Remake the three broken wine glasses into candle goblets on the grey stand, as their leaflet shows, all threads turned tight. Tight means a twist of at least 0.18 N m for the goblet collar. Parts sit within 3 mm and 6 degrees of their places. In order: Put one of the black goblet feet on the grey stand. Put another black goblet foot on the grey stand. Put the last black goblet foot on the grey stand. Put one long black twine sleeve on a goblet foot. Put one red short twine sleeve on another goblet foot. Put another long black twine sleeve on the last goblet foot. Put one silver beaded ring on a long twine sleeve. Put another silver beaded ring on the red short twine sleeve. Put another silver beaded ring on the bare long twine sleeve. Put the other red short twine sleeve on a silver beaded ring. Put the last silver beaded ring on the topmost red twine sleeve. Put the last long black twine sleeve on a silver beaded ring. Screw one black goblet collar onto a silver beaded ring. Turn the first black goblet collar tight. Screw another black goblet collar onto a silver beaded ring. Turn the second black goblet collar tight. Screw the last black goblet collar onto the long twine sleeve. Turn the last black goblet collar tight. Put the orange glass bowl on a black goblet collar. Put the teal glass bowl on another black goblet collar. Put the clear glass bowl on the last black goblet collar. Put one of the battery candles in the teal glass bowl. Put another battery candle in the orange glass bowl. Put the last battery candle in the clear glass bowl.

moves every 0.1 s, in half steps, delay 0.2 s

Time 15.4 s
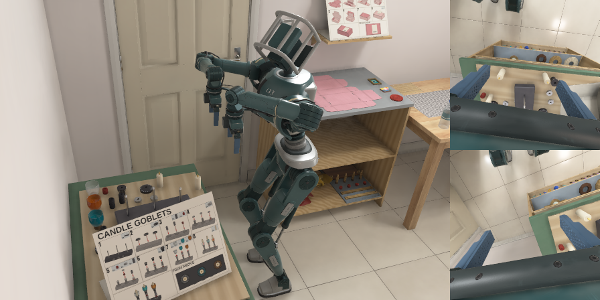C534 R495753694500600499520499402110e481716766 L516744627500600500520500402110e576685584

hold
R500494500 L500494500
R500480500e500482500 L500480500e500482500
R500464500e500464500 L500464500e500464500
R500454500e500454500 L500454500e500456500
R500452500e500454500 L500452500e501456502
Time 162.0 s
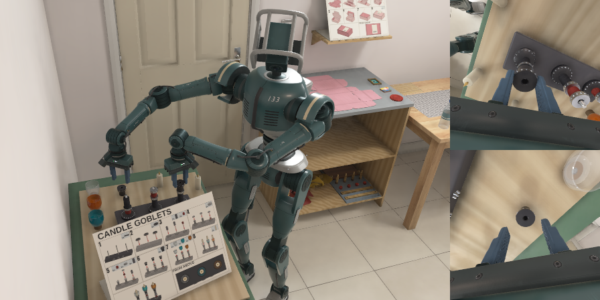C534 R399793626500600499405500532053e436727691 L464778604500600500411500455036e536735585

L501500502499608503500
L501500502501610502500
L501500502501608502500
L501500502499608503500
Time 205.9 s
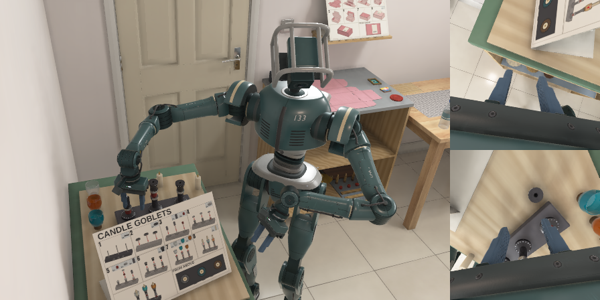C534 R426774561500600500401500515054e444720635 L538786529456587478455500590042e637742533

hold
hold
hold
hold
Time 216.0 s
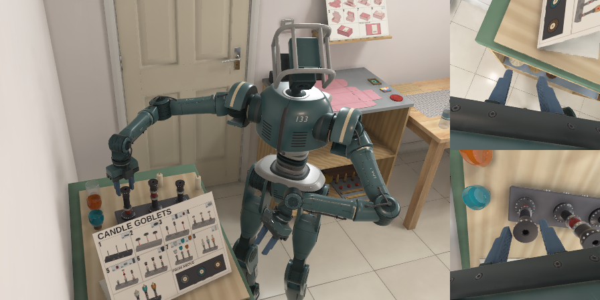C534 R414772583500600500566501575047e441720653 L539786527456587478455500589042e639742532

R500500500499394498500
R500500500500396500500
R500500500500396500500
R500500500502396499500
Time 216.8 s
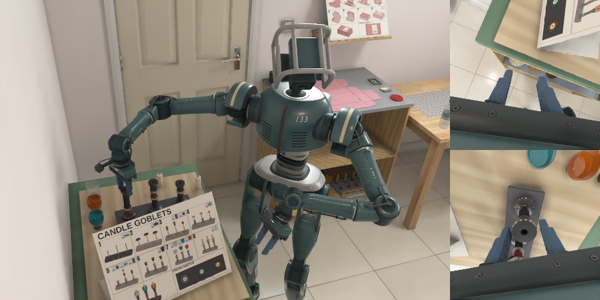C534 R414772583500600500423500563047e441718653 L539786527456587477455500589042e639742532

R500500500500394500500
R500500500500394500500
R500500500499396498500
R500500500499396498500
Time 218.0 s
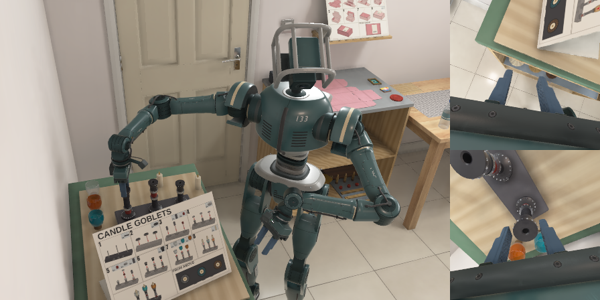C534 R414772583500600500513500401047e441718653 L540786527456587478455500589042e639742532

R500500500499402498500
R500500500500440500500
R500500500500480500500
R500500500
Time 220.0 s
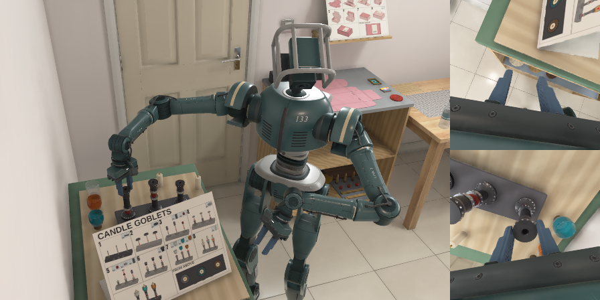C534 R414772583501600499435500424037e441718653 L540786527456587477455500589042e639742532

R499500503501606502500
R498500501501606502500
R498500501501604502500
R498500501501604502500
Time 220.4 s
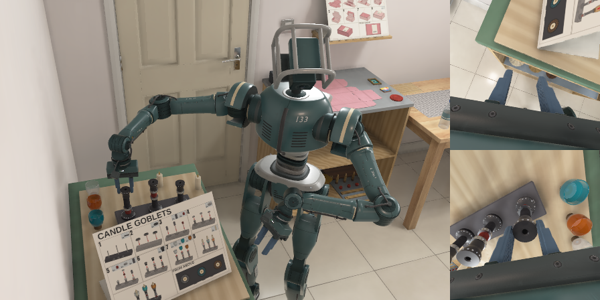C534 R414772583501600499400501505037e441718653 L540786527456587478455500589042e639742532

R498500501501606502500
R498500501501606502500
R498500501501604502500
R498500501503604501500
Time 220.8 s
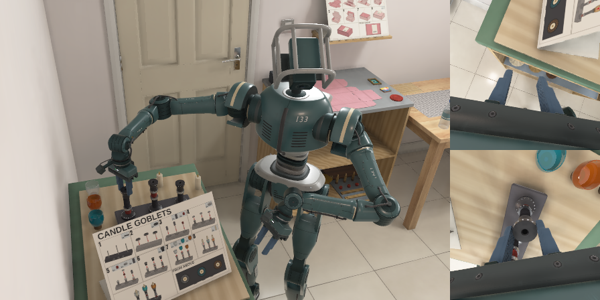C534 R414772583501600499426501568037e441719653 L540786527456587477455500589042e639742532

R498500501503606501500
R498500501504606503500e501494502
R498500501504604503500
R498500501503604501500
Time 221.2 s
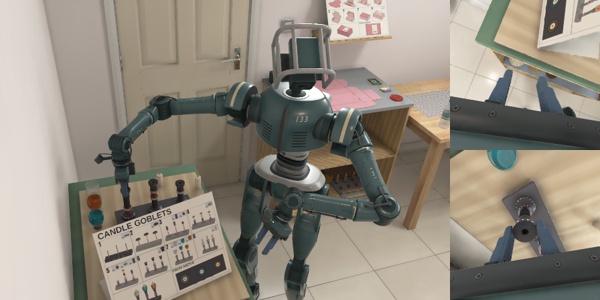C534 R414772583500600499508501600037e441719654 L540786527456587477455500589042e639742532

R498500501503604501500
R498500501503604501500
R498500501503604501500
R498500501503606501500
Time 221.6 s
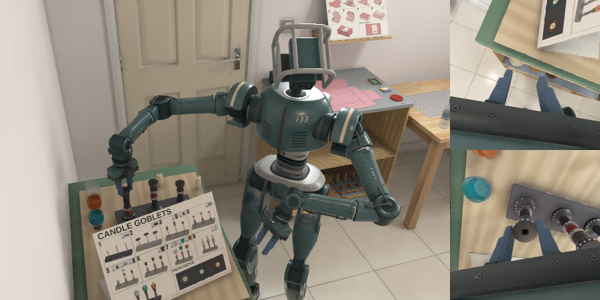C534 R414772583500600499569501572037e441719654 L540786527456587477455500589042e639742532

R498500501500598500500
R498500501500562500500
hold
hold
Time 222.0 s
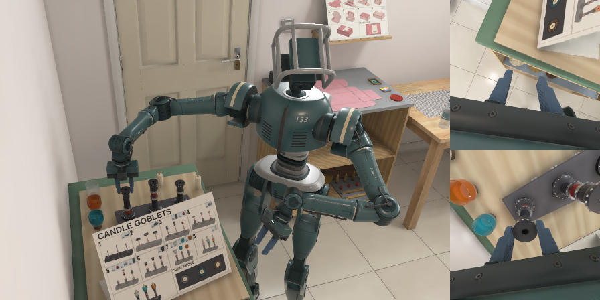C534 R414772583500600500600500504037e441720653 L540786527456587478455500589042e639742532

hold
R498500501500500500510
hold
hold
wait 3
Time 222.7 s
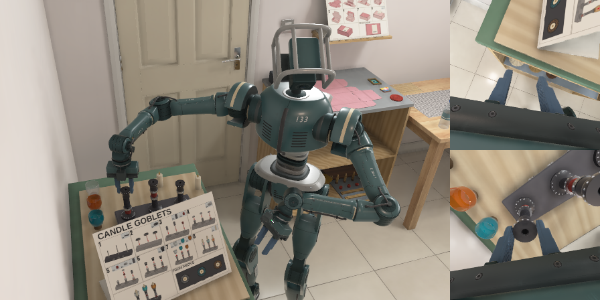C534 R414772583500600500600500502037e441720653 L540786527456587478455500589042e639742532

hold
hold
R502500499500476500500
R500500500500432500500
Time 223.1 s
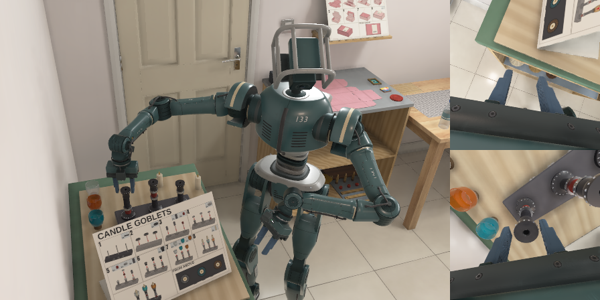C534 R414772583500600500600500503047e441720653 L539786527456587478455500589042e639742532

R500500500500404500500
R500500500500398500500
R500500500500396500500e499492503
R500500500501394497500
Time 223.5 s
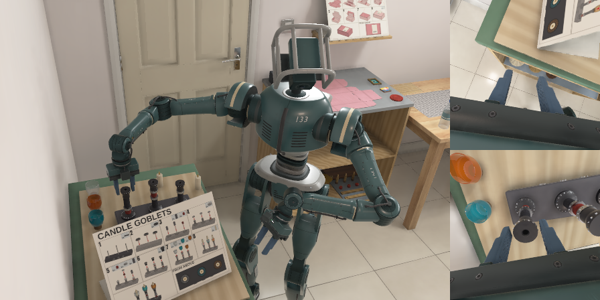C534 R414772583499600500585501553047e441720653 L539786527456587477455500589042e639742532

R500500500501396497500
R500500500500396500500
R500500500500394500500
R500500500499394498500
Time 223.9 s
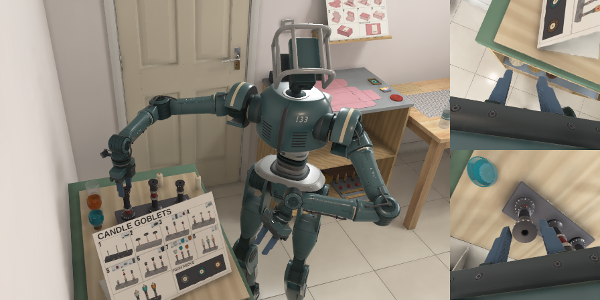C534 R414772583500600500512500599047e441719653 L539786527456587478455500589042e639742532

R500500500499396498500
R500500500500396500500
R500500500500394500500
R500500500499394498500
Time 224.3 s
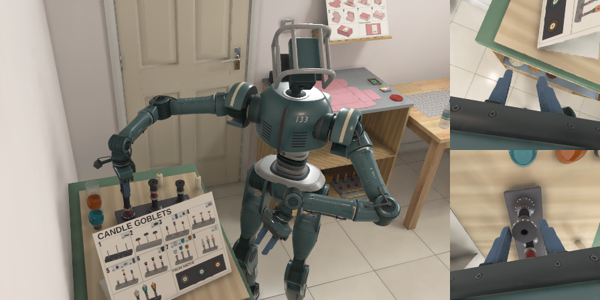C534 R414772583500600500445500584047e441719653 L539786527456587477455500589042e639742532

R500500500499396498500
R500500500500396500500
R500500500500394500500e498492496
R500500500502396499500
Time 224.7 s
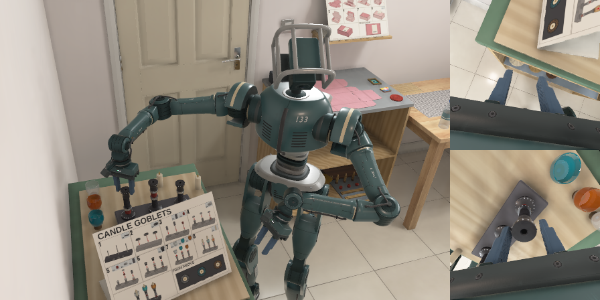C534 R414772583500600500400500509047e441719653 L539786527456587477455500589042e639742532

R500500500499396498500
R500500500499396498500
R500500500500396500500
R500500500500394500500
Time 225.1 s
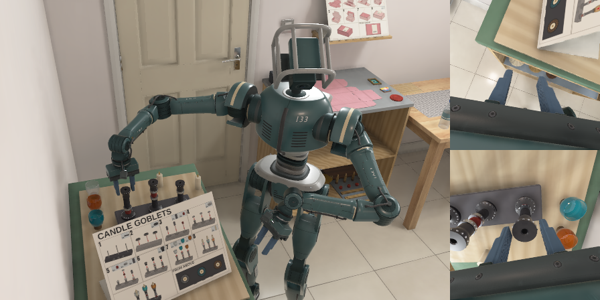C534 R414772583500600500424500435047e441718653 L540786527456587478455500589042e639742532

R500500500501394497500
R500500500501394497500
R500500500500396500500
R500500500500396500500
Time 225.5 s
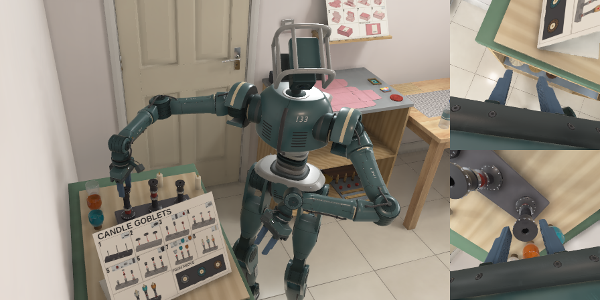C534 R414772583500600500494501400047e441718653 L540786527456587478455500589042e639742532

R500500500499396498500
R500500500499396498500
R500500500500418500500
R500500500500460500500
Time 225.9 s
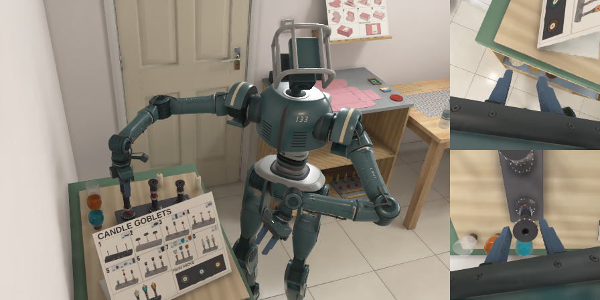C534 R414772583500600500567500425047e441718653 L539786527456587478455500589042e639742532

hold
hold
R500500500500502500484
hold
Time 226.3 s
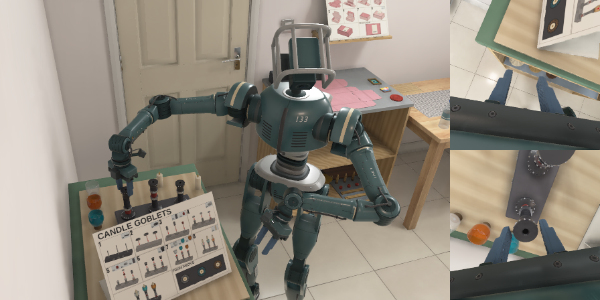C534 R414772583500600500579500438047e441718653 L539786527456587478455500589042e639742532

hold
hold
R498500501501524502500e498492496
R498500501501566502491
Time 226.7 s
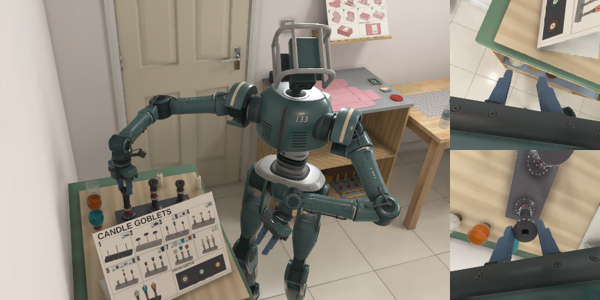C534 R414772583500600500579500438037e441718653 L540786527456587478455500589042e639742532

R499500503501594502500
R499500503501604502500
R498500501501606502500
R498500501501606502500
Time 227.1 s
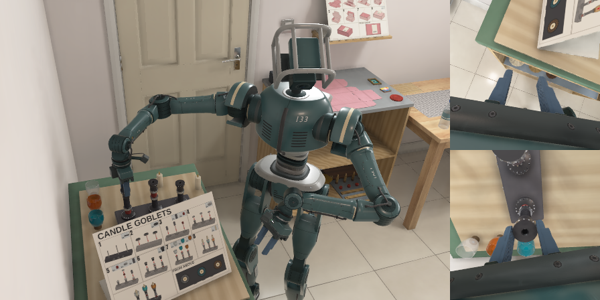C534 R414772583500600500537500407037e441717653 L540786527456587478455500589042e639742532

R498500501501604502500
R499500503503604501500
R499500503503604501500
R499500503503604501500
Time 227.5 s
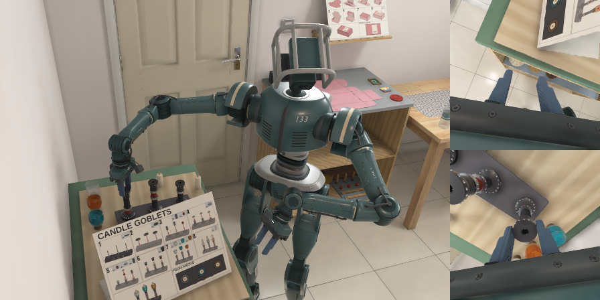C534 R414772583501600499459500409037e441718653 L540786527456587478455500589042e639742532

R498500501503604501500
R498500501503606501500e500492500
R498500501501606502500
R498500501501604502500
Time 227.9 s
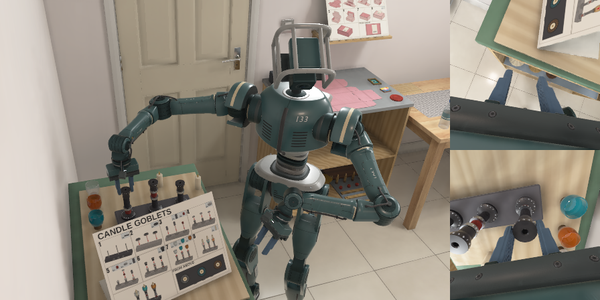C534 R414772583501600500406500465037e441719653 L540786527456587478455500589042e639742532

R498500501501604502500
R498500501501604502500
R498500501501606502500
R498500501501604502500
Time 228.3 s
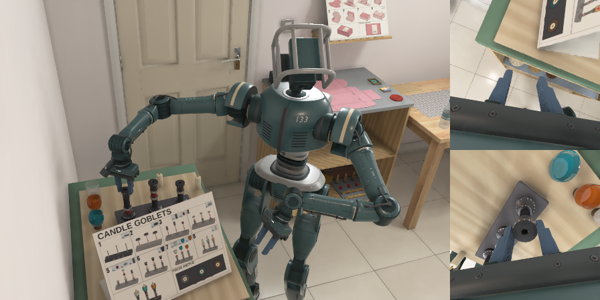C534 R414772583501600499410501543037e441718653 L540786527456587477455500589042e639742532

R498500501501604502500
R498500501503604501500
R498500501503606501500
R498500501504606503500
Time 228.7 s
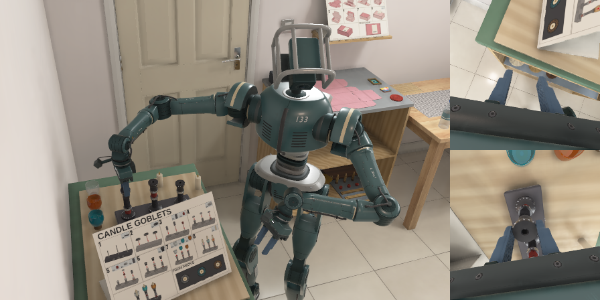C534 R414772583501600499468502595037e441719654 L540786527456587477455500589042e639742532

R498500501504606503500
R498500501503604501500
R498500501503604501500
R498500501503604501500e500492500
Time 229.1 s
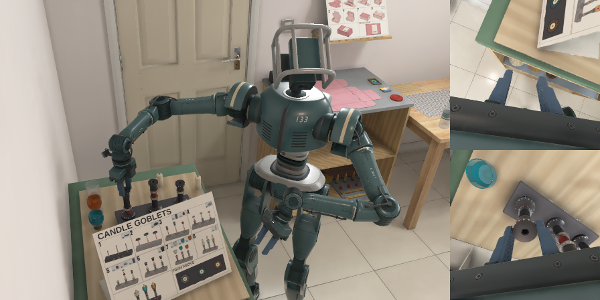C534 R414772583500600499545501589037e441719653 L540786527456587477455500589042e639742532

R498500501503606501500
R498500501501606502500
R498500501501582502500
R498500501500540500500
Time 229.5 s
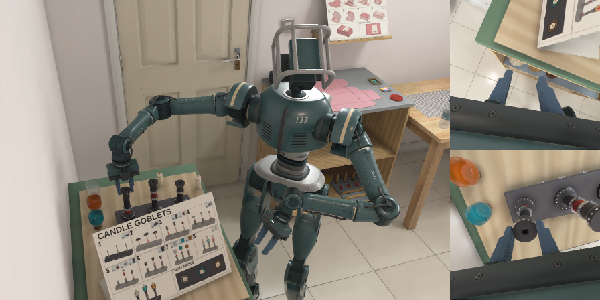C534 R414772583500600500598500520037e441719653 L540786527456587478455500589042e639742532

hold
hold
R498500501500498500510
hold
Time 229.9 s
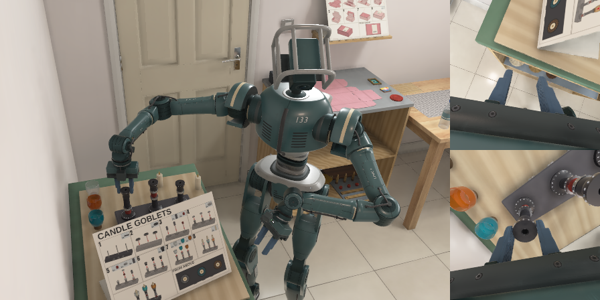C534 R414772583500600500600500503037e441719653 L540786527456587477455500589042e639742532

R500500500
hold
R502500499500492500500
R500500500500456500500
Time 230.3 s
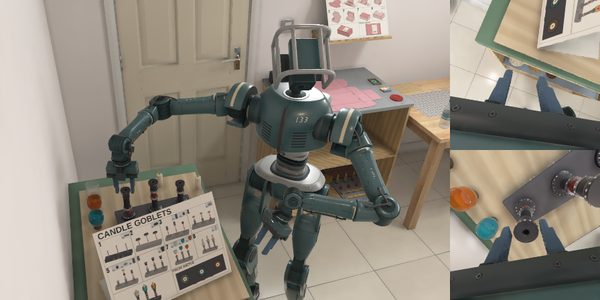C534 R414772583500600500600500503047e441719653 L539786527456587477455500589042e639742532

R500500500500416500500
R500500500500400500500
R500500500500396500500
R500500500499394498500
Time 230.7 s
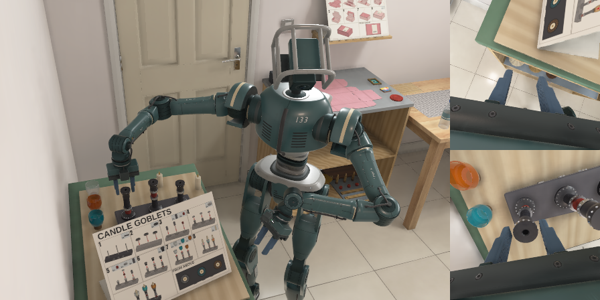C534 R414772583500600500585501553047e441719653 L540786527456587477455500589042e639742532

R500500500501396497500
R500500500500394500500
R500500500500394500500
R500500500500396500500
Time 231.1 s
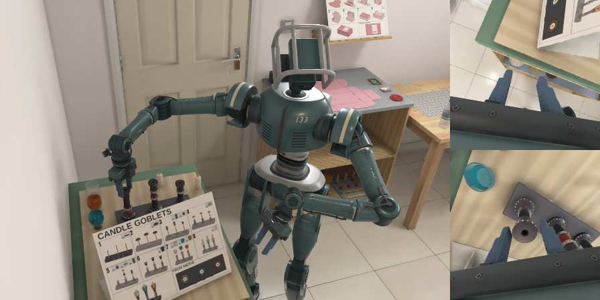C534 R414772583500600500531500595047e441719653 L540786527456587477455500589042e639742532

R500500500499396498500
R500500500499394498500
R500500500500394500500e499494498
R500500500500396500500
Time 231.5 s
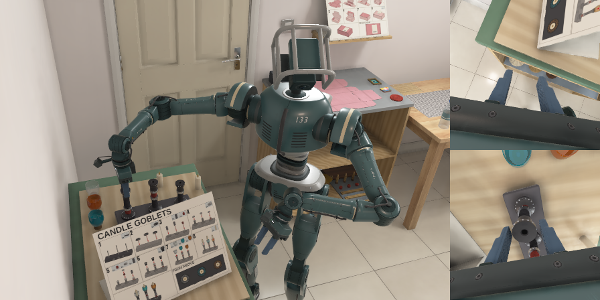C534 R414772583500600499453501588047e441719653 L540786527456587477455500589042e639742532

R500500500499396498500
R500502500499396498500
R500500500500394500500
R500498500500394500500
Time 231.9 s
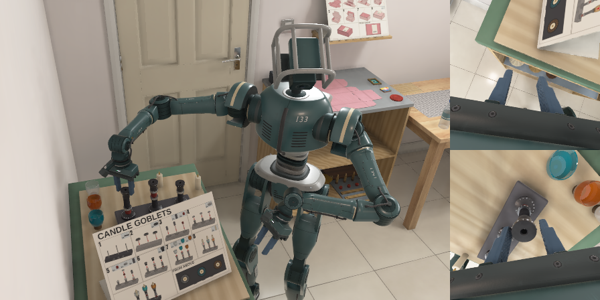C534 R414772583501600500404501529047e441719653 L540786527456587478455500589042e639742532

R500500500500396500500
R500500500500396500500
R500500500501394497500
R500500500501394497500
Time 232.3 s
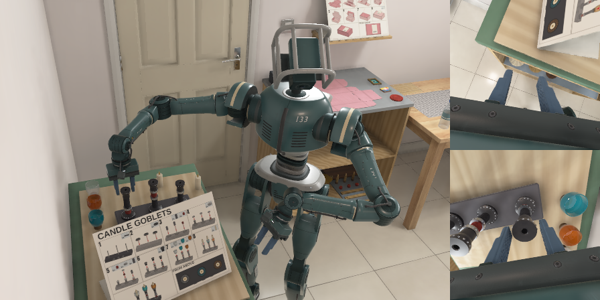C534 R414772583500600500413500451047e441719653 L540786527456587478455500589042e639742532

R500500500500396500500e499494498
R500500500500394500500
R500500500499396498500
R500502500499396498500
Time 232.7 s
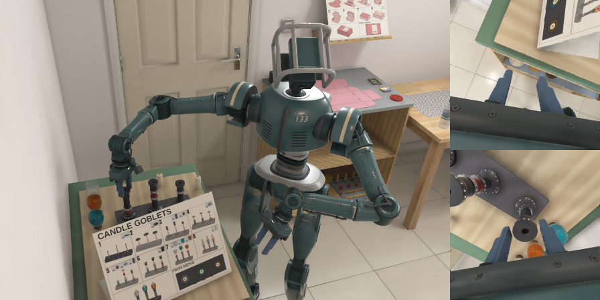C534 R414772583500600500474500403047e441718653 L539786527456587477455500589042e639742532

R500500500500396500500
R500498500500396500500
R500500500502402499500
R500500500502438499500
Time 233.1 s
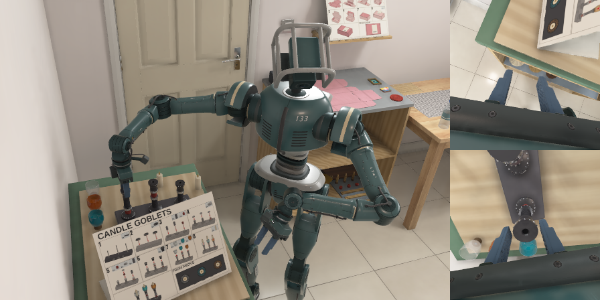C534 R414772583500600500559500419047e441718653 L540786527456587478455500589042e639742532

R500500500500478500500
hold
R500500500500500500484
hold
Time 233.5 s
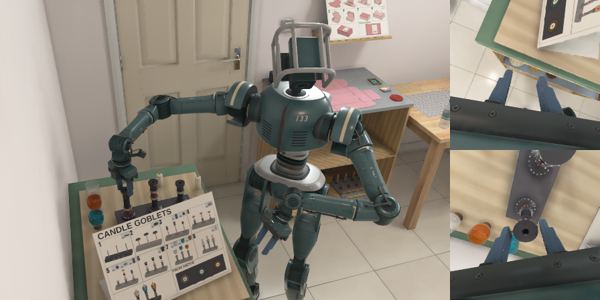C534 R414772583499600500579501439047e441718653 L539786527456587478455500589042e639742532

hold
R498500501500502500500
R498500501500508500500
R498500501500544500492
